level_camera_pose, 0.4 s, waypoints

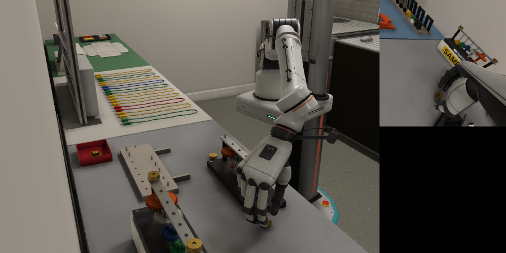R 178 613 829, 0 100 0, -72 0 -70, 35, tips 21 38 176, 34 95 178, 9 95 178, -14 57 93, -30 55 85. Base. Camera 1452, -1 40 92, 100 3 0
R544653457500600500428500430035t500500500i500500500m500500500r500500500l500500500 B500500500

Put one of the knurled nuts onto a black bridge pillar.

R544658457500600500429500430026t500505500i500496500m500494500r500500501l500501500
